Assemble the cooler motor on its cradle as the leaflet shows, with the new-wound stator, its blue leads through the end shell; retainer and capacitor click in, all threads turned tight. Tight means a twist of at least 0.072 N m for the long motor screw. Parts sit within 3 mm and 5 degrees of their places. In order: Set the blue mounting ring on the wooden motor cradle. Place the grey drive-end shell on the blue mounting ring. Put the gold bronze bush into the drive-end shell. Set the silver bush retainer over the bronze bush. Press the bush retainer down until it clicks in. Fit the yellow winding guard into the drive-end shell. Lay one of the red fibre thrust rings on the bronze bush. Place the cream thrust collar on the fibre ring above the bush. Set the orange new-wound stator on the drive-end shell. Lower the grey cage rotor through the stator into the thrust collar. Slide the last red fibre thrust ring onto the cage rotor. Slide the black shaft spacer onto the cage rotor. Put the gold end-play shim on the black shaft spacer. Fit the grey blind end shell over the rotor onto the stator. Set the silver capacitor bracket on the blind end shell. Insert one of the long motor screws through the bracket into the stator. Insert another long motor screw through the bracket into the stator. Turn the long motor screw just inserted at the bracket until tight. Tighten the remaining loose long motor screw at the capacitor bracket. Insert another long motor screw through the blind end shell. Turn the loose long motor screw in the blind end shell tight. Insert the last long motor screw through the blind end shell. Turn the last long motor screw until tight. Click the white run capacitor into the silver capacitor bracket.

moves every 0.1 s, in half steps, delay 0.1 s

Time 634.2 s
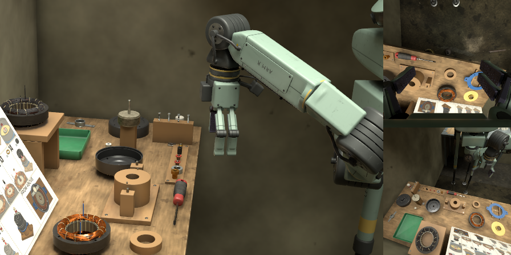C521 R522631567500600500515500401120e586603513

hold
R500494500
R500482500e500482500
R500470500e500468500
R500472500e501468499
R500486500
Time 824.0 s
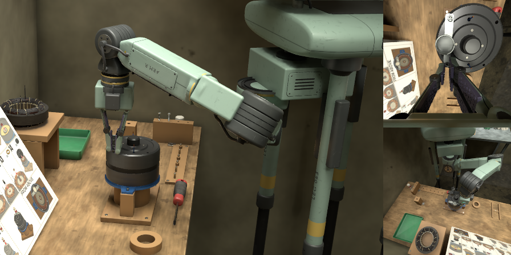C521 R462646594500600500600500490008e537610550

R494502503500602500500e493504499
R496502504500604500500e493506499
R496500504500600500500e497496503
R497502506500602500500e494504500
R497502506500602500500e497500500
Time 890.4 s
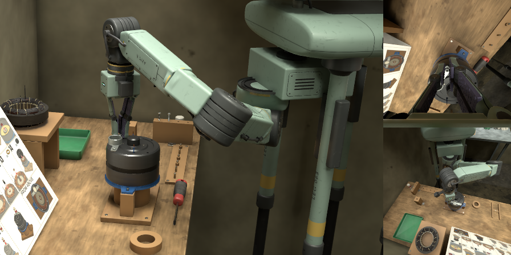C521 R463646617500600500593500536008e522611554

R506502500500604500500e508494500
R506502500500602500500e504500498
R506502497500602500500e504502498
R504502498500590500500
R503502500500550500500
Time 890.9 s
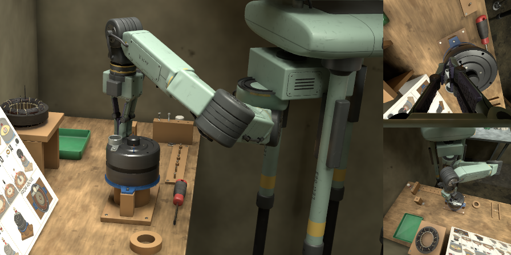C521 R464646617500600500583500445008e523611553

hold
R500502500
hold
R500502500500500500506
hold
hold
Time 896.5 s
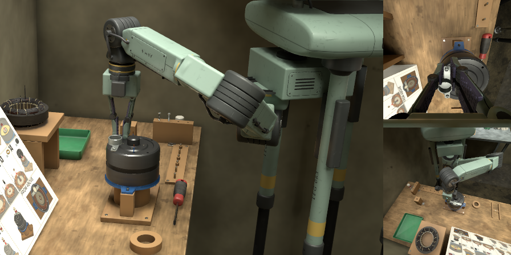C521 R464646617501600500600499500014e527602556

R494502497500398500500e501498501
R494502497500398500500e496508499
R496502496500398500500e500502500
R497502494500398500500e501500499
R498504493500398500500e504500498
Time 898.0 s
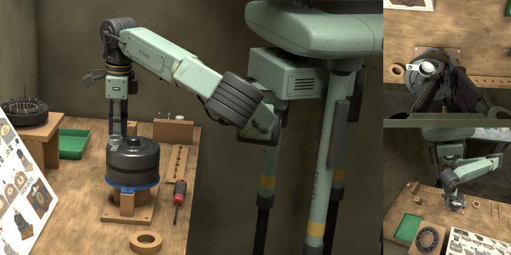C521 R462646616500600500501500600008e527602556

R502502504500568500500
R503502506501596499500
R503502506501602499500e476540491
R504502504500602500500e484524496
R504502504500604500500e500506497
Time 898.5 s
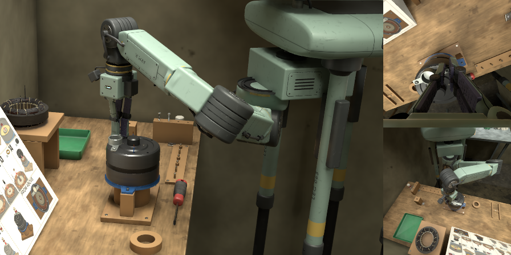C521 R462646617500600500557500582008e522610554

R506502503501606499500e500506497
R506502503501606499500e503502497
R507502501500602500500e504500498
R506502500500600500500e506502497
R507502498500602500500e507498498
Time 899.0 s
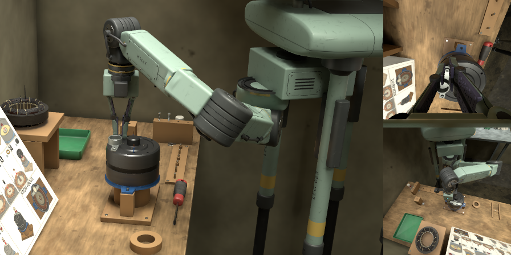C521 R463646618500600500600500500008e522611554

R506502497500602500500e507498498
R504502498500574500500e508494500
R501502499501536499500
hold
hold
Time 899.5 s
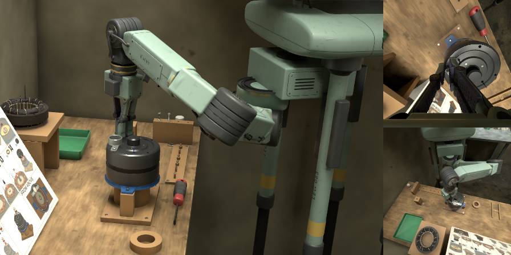C521 R465646617500600500575500434008e524610553

R500502500500498500506
hold
hold
hold
hold
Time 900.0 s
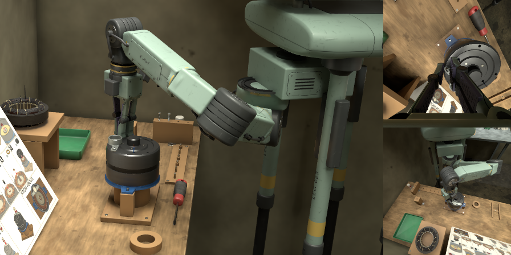C521 R465646617500600500574500433013e523610553

R500502500500472500500
R496502502500432500500
R496502502500406500500
R494502503500396500500e515468511
R494502500500398500500e502490504
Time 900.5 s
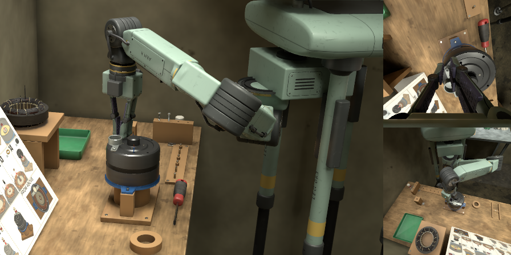C521 R464646617500600500595500469013e527604555

R494502500501398501500e499500501
R493502499501398501500e497504500
R494502497500400500500e494504500
R496504496500398500500e501494501
R496504496500400500500e504498498
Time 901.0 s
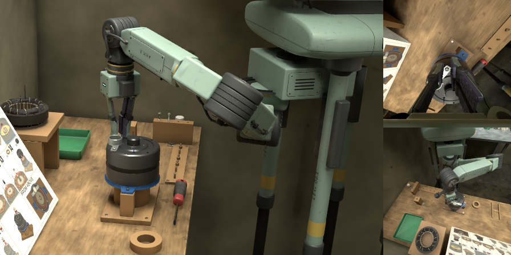C521 R463646617500600500580500560014e526603556

R496504496500400500500e498508496
R497504494500398500500e503504497
R500504494500426500500
R501504496500466500500
R501504499
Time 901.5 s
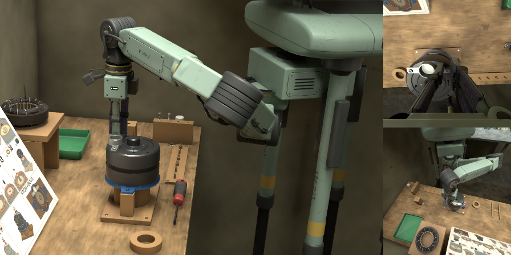C521 R462646616500600500506500600014e527602556

hold
R501502501500502500493
hold
hold
R500502500
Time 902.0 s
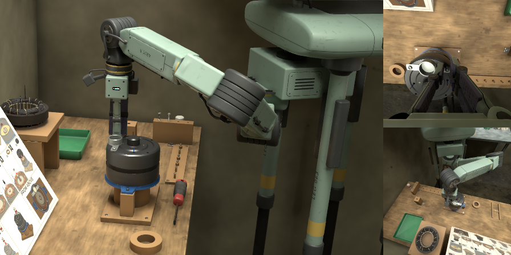C521 R462646616500600499502501600010e528601556

hold
R500502500500528500500
R500502503500568500500
R502502504501594499500
R503502506501602499500
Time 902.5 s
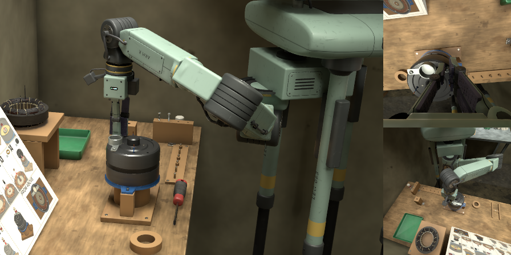C521 R462646616500600500524500597008e526604555

R503502506500604500500e481530494
R504502504500606500500e493516496
R506502503500604500500e500506497
R506502503501602499500e508494500
R507502501501604499500e506502497
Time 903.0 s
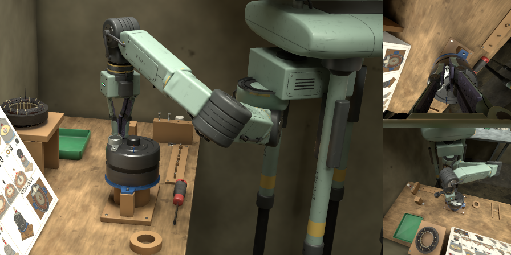C521 R463646617500600500593500538008e521611554

R506502500500602500500e503504497
R506502500500602500500e506500497
R507502498500602500500e508500497
R504502498501574499500e504500498
R503502500501536499500
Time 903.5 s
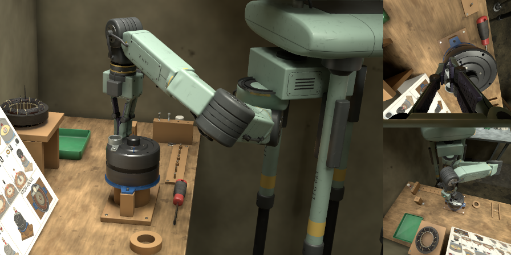C521 R464646617499600500584500446008e523611553

hold
hold
R501502501500500500506
hold
hold
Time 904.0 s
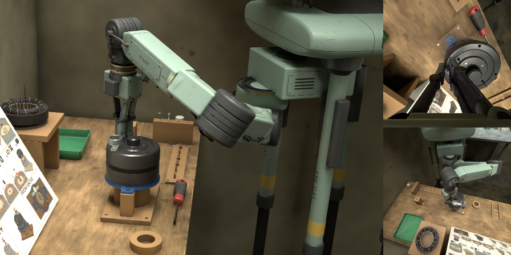C521 R465646617500600500575500434009e523611553

hold
R500502500500490500500
R497502500500454500500
R496502502501416499500
R496504502501400499500
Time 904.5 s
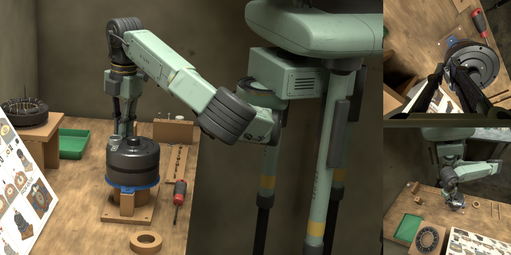C521 R464646617500600500583500444013e524609554

R496504502500398500500e515472511
R494502500500398500500e500496503
R493502502500398500500e494504500
R493502499500398500500e497500500
R496502496500398500500e499504499
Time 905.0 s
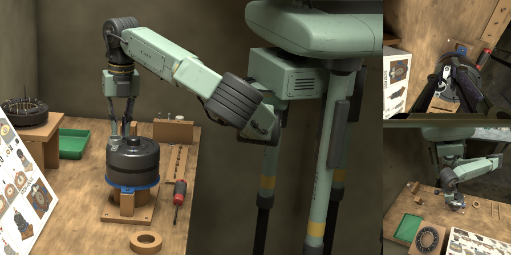C521 R463646617500600500594500534014e527603556

R497504494500398500500e506496500
R497504494500400500500e504500498
R498504493500400500500e498510496
R500504494500408500500e501506496
R500504497500446500500
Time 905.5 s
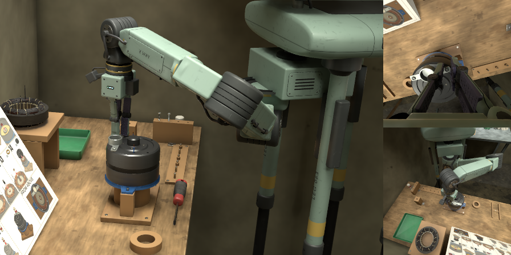C521 R462646616500600500527500596014e526603556

R501504499500482500500
hold
hold
R500504500500500500493
hold
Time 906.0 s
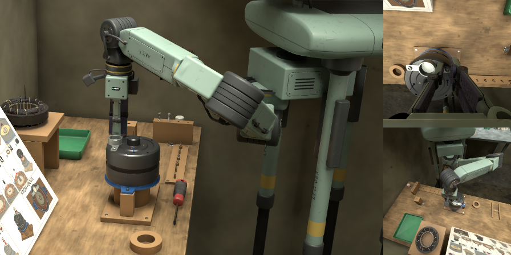C521 R462646616500600500503500600014e527602556

hold
hold
R501504499
hold
R501502501500512500500
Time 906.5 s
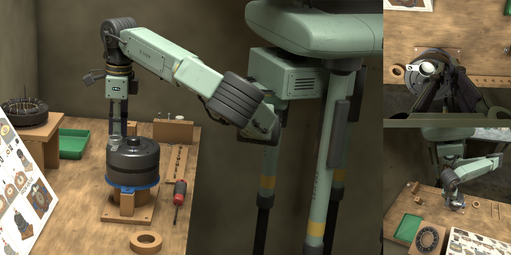C521 R462646616500600500502500600008e527602556

R501504501500548500497
R502504504500584500500
R503504506500600500500
R504502504500602500500e479534494
R504502504499604499500e487520496
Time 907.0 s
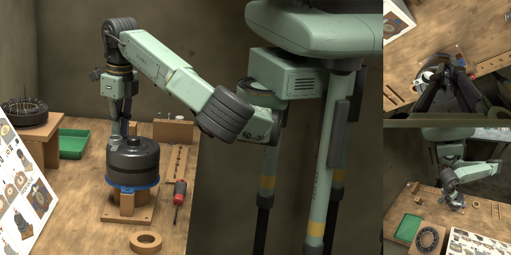C521 R462646617500600500558500581008e523609554

R506502503499602499500e499504499
R506502503501602499500e501502499
R507502501501604499500e504500498
R506502500500602500500e508494500
R507502498500602500500e507498498
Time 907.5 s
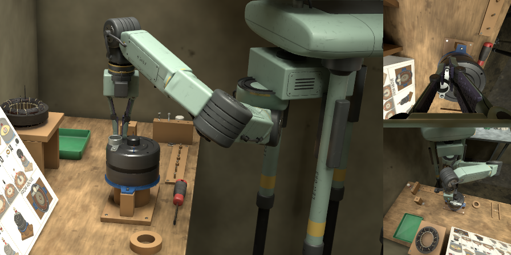C521 R463646618500600500600500501008e522611554

R507502498500602500500e503506497
R506504497500592500500e503506497
R504504498500558500500
hold
hold
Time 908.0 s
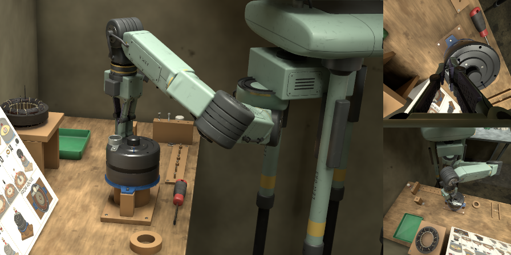C521 R465646617500600500576500435007e523612553

R500502500500502500506
hold
hold
hold
hold
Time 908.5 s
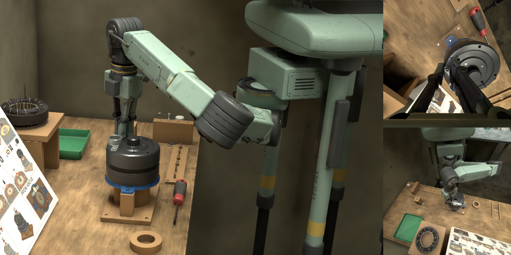C521 R465646617500600500576500435013e523612553

R499504501501470499500
R496504502501422499500e525452512
R496504502500392500500
R496504502500384500500e519464512
R494502500500384500500e502492504
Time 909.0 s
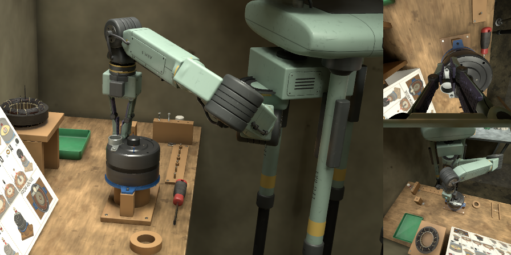C521 R464646617500600500599500487013e527604555

R492502500500382500500e493506499
R494504497500384500500e500500500
R494504495501384501500e503500500
R495504493500384500500e503502497
R495504493500382500500e498508496
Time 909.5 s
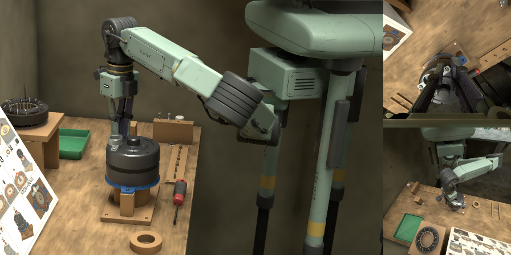C521 R462646617500600500556500583014e527602556

R498504496500414500500e494516495
R500504497500458500500
R501504499
hold
R501504499500502500493
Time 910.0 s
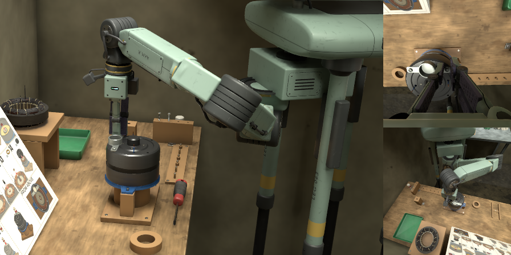C521 R462646616500600500509500600013e526604556

hold
hold
hold
hold
R501504501500532500500
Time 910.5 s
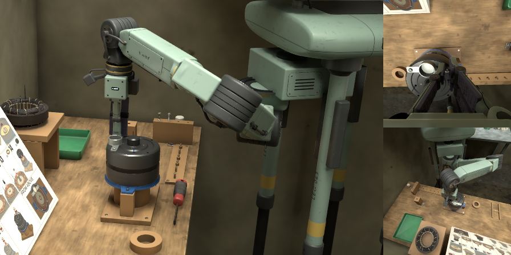C521 R462646616500600500509500600008e526604556

R502504504500578500500
R503504506501610499500e470548489
R503504506501618499500e480532492
R506504505500620500500e497508497
R507504504500618500500e503500500
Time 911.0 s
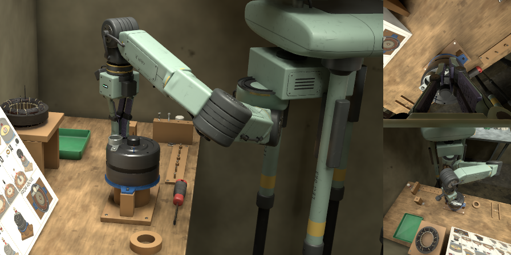C521 R463646617500600500577500563008e521611554

R507504501500622500500e500508497
R507504501501622499500e503506497
R508504500500620500500e508496500
R507504498500620500500e510496498
R507504498499590499500e508492500
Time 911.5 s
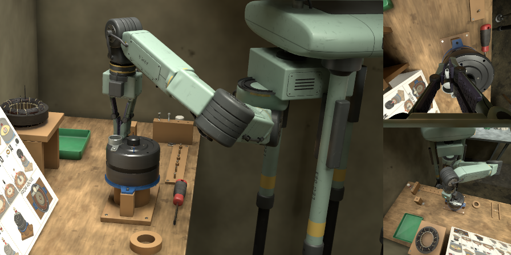C521 R464646617499600500592501460008e523611553

R504504498500542497500
R501504499501512499500
hold
R500504500500502500506
hold
hold
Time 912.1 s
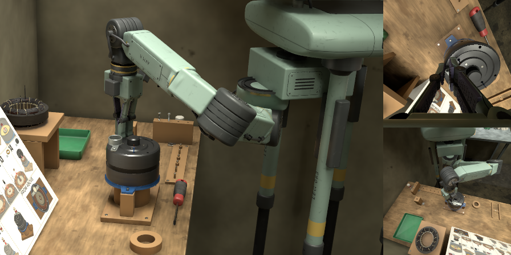C521 R465646617500600500576500435008e524610553

hold
hold
hold
hold
hold
hold
